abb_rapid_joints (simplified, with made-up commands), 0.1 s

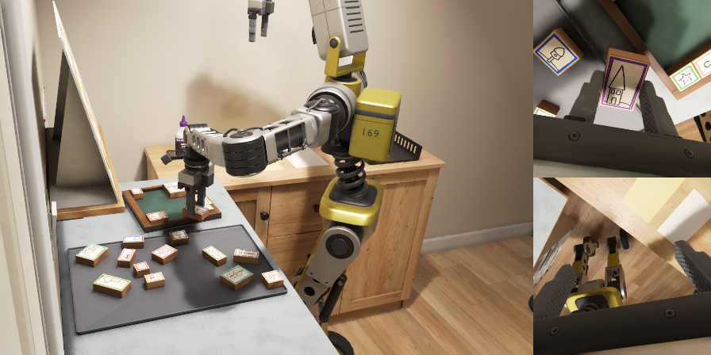R joints -24 140 54 85 -45 107 -144, 387 -253 452, 0 0 -100, 0 -100 0, 110. L joints 90 75 -105 123 -98 78 43, 347 306 73, 0 0 -100, -10 -99 0, 40. Torso joints 454. Base. Camera -180 1444 756, 25 -87 -42, -95 -31 7
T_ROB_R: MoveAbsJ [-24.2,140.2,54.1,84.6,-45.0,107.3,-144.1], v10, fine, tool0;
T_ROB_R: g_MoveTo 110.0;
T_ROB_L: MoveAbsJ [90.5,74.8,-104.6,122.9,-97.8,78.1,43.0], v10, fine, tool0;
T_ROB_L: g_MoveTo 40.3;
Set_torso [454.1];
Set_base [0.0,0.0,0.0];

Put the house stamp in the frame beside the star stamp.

T_ROB_R: MoveAbsJ [-24.2,140.4,54.2,84.1,-44.9,107.6,-144.2], v20, fine, tool0;
T_ROB_L: MoveAbsJ [92.0,69.9,-105.6,120.7,-96.7,77.6,65.4], v200, fine, tool0;
T_ROB_L: g_MoveTo 31.6;
Set_torso [451.6];
